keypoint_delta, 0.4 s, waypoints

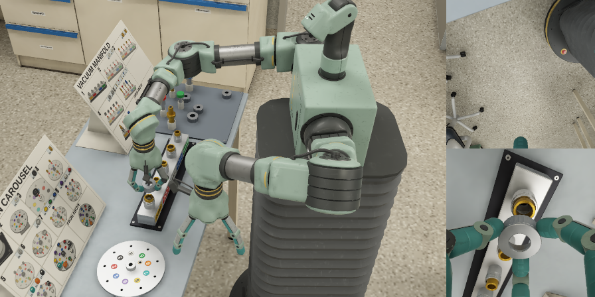R -208 1208 1148, 0 100 1, -93 0 38, 35, tips 0 -27 146, 22 12 146, -21 12 146. L -24 1028 817, 0 100 0, 0 0 100, 142, tips 0 82 147, 71 -41 147, -71 -41 147. Base. Camera 2190, 1 68 73, 100 -1 0

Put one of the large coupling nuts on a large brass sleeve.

R496520486487500507513500493t500510496i487492494m512493495 L500500501 B500501500
